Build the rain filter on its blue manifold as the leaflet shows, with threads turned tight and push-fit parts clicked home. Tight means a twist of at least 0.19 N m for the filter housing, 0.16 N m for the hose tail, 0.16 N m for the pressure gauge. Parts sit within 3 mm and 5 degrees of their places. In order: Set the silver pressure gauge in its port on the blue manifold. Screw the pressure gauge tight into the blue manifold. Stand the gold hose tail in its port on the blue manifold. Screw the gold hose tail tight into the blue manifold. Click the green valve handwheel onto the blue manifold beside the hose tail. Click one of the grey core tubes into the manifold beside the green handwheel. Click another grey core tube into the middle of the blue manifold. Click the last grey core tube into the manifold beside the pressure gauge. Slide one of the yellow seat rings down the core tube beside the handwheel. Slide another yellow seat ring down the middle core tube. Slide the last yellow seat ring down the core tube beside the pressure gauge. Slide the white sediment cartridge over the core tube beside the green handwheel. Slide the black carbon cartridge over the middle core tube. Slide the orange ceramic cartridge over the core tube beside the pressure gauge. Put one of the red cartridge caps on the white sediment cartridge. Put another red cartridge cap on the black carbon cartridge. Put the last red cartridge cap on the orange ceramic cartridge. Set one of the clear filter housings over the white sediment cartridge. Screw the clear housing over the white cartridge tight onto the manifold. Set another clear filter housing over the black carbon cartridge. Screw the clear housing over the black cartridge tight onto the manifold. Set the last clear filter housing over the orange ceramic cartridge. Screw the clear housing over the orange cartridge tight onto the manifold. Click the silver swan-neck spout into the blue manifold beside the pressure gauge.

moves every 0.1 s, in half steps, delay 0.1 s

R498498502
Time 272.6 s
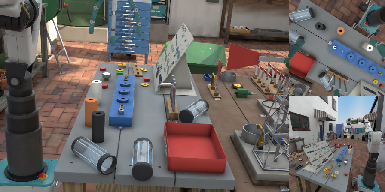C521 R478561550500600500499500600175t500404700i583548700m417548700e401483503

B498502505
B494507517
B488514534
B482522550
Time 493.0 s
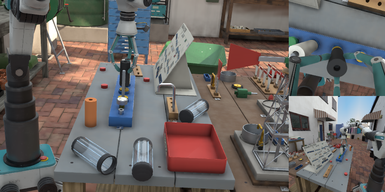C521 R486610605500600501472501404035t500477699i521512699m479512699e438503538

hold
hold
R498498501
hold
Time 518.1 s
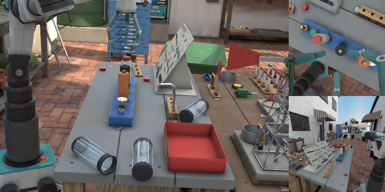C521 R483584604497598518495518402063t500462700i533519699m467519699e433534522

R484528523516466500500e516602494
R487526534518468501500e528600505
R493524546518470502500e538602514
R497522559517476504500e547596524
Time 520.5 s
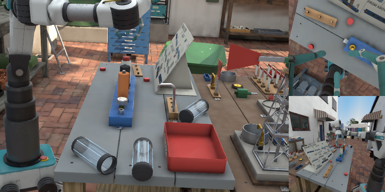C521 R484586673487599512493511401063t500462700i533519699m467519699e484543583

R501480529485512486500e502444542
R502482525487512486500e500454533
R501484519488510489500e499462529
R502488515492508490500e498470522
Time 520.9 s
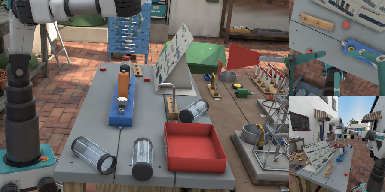C521 R486583677495600504486503401063t500462700i533519699m467519699e484535590

R499488512494506492500e498476516
R500492508e498484508
R499494506497502497500
hold
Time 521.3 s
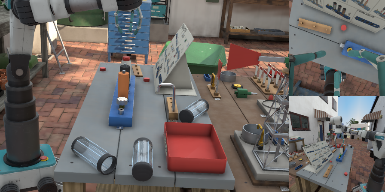C521 R486582679499600500483500401063t500462700i533519699m467519699e484531593

hold
hold
R498500500t500501500
R506518500t500505500i496498500m504498500
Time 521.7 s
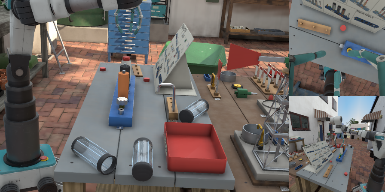C521 R487582679500600500483500401063t500462700i533519699m467519699e484531593

R516542500
R533576500t500505500i496498500m504498500
R547604502t500505500i496497500m504498500
R556624500i496497500m504498500
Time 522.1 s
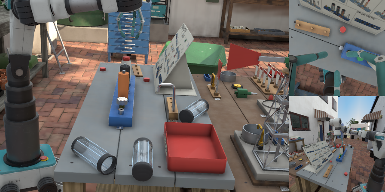C521 R491591679499600500483500401052t500468700i529517699m471517699e485536592

R560632499500500498500i497498500m502498500
R562636499t500507498i491495498m508495498
R560636499t500500499i499500500m501499500
R560634499t500498500
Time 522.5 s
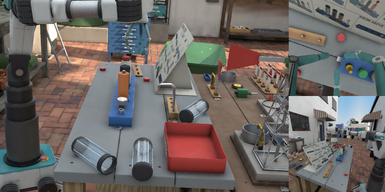C521 R501613678500600500483500401038t500475698i522512698m478513698e486546591

R558626500t500496501e501554502
R548606500
R535578501
R519548499
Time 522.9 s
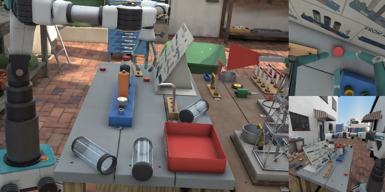C521 R509631678500600500483500401045t500471699i525514699m475514699e486554593

hold
hold
hold
hold
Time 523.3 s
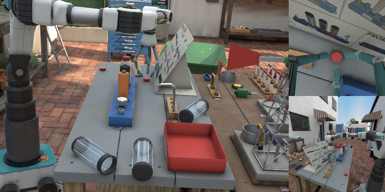C521 R511634678500600500483500401045t500471699i525514699m475514699e486555593

R500512502
R499526504
R500536502
R498532501
R498522501
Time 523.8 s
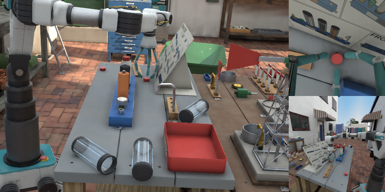C521 R511638678500600500483500401045t500471699i525514699m475514699e486557593

hold
R498502501
hold
hold
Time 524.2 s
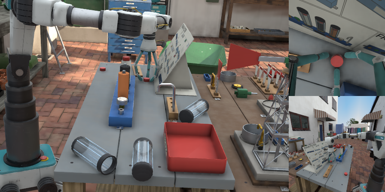C521 R511640678500600500483500401045t500471699i525514699m475514699e486558593

Rt500505500i495497500m504498500
Rt500511500i491494500m509495500
Rt500512500i490494500m510494500
Rt500510500i491495500m509494500
Rt500502499i495498498m504498499
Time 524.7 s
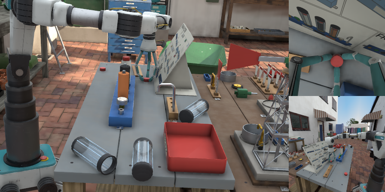C521 R511640678500600500483500401028t500480700i518510700m482511700e486558593

Rt500507497i489493495m510494496
Rt500512495i483489493m517490493
Ri484490494
R498486501m515491494
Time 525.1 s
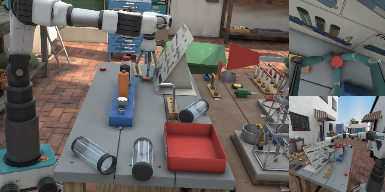C521 R511640678500600500483500401026t500481699i517509699m483510699e486558593

R498468501
R498436501
R498404501
R496376499
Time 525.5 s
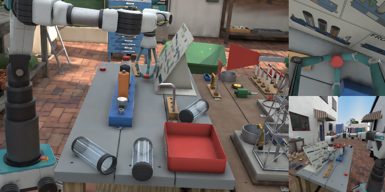C521 R511633678500600500483500401026t500481699i517509699m483510699e486555593

R495356497
R490352481
R482358456500500500500
R471380427
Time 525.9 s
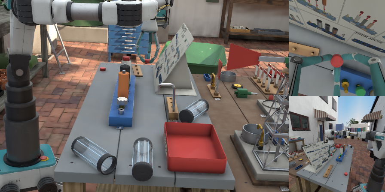C521 R510611676501600500483500401026t500481699i517509699m483510699e486545590

R460408397
R453434377e463480379
R450454364e453490368
R447464359e445496368
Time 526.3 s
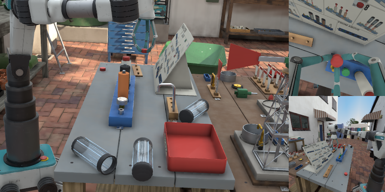C521 R504598658501600501483501401026t500481699i517509699m483510699e481541573

R448470357e435502366
R448472357
R446472356
R447472359
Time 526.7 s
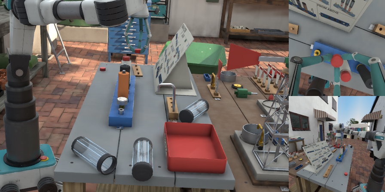C521 R497594635501600501483501401026t500481699i517509699m483510699e470541552

R445472358
R450478365
R453490377
R463508404
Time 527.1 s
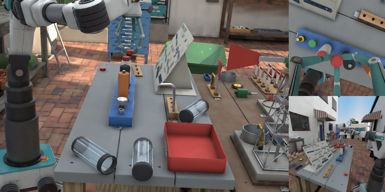C521 R489591613501600501483501401026t500481699i517509699m483510699e455544535

R476528440
R487532472
hold
R496510499498500501500
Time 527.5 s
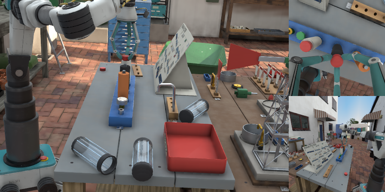C521 R486595606500600500483500401026t500481699i517509699m483510699e448547529

hold
hold
hold
R499504504499500504500
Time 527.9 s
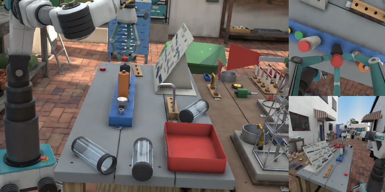C521 R486596605500600500483500401026t500481699i517509699m483510699e448547529

R501508504499500506500
R501512504499500506500
R500514502
R498512501
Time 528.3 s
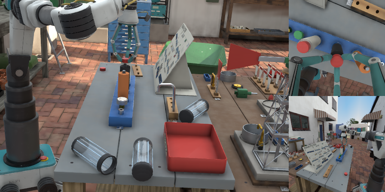C521 R486598606497600499483498401026t500481699i517509699m483510699e449547530

R498512501
R498514501
R498516501
R498514501
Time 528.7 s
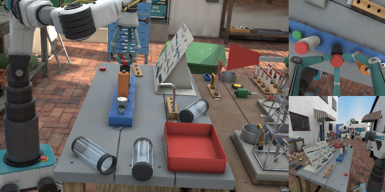C521 R486600606497600499483498401026t500481699i517509699m483510699e449548530

hold
hold
R498498501
hold
hold
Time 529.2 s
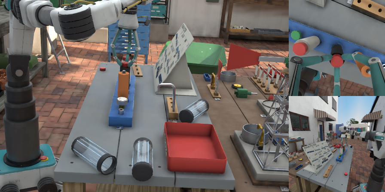C521 R486601606497600499483498401026t500481699i516510699m483510699e449548530

Rt500505498i492495497m508495497
Rt500501500i500500501m500500501
Rt500499500i501500500m499500500
Rt500499500i501501500m499501500
Rt500498500i502501499m499501499
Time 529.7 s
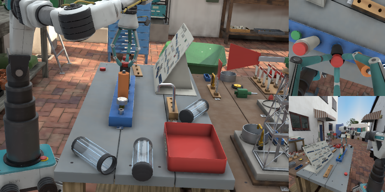C521 R486601606497600499483498401030t500479699i518511699m481512699e449548530

Rt500497500i502501500m498501500
Rt500494500i506503500m495503500
hold
Rt500496500
Rt500498501
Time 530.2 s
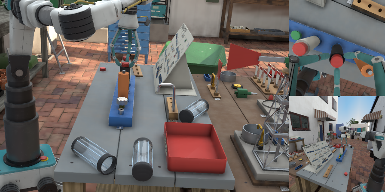C521 R486601606497600499483498401042t500473699i524514699m476514699e449548530

R496484501
R495464503
R493440511
R490424524e526478521
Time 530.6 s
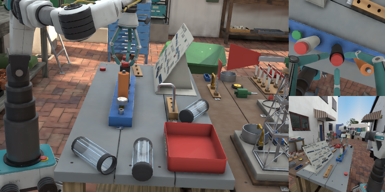C521 R486598606497600499483499401043t500472700i524514699m476514699e450547530

R483428551e541472535
R473452584e554470549
R463484612
R457516629
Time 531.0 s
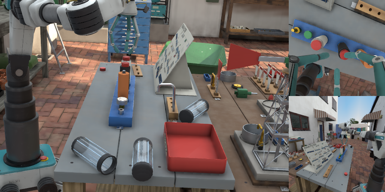C521 R483589616497600499483498401043t500472700i524514699m476514699e458543538

R455536637500500498500
R452546639
R452550640e572498599
R452550640e568494606
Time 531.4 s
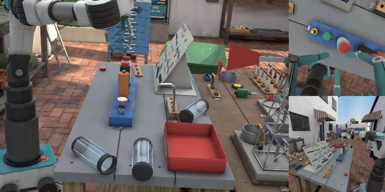C521 R476595638498600498483498401043t500472700i524514699m476514699e470541553

R452550640
R452548639502500499500
R452548639
R452550639
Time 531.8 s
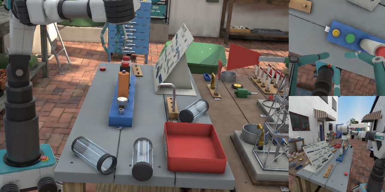C521 R469604660498600499483498401043t500472700i524514699m476514699e481541574

R452550639502500499500
R454550641
R452550640e520514639
R454550641502500499500
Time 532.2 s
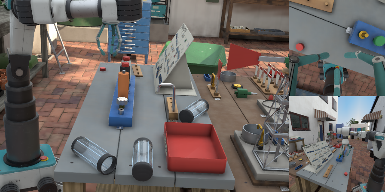C521 R463612682499600499483499401043t500472700i524514699m476514699e487543598

R452550639
R452550639503500497500
R457558627
R464570609
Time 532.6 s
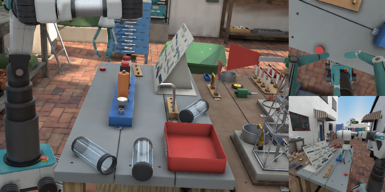C521 R456620704500600499483499401043t500472700i524514699m476514699e486546621

R472576578
R482574547
R490556522
hold
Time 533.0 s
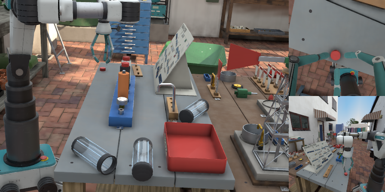C521 R452632714500600500483500401043t500472700i524514699m476514699e484553631

R498514501
hold
hold
hold
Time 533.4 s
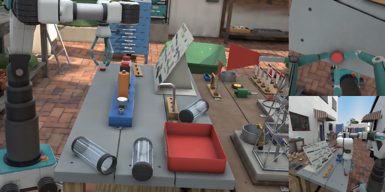C521 R452634714500600500483500401043t500472700i524514699m476514699e484554631

R498514501t500499500i501501500m499500500
R496528501
R496538501
R496534501
R498522500
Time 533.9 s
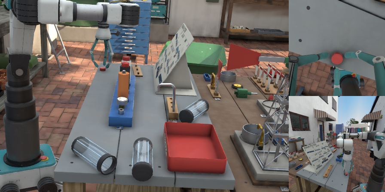C521 R452638714500600500483500401045t500471700i525515699m475514699e484557632

R498510500
hold
hold
hold
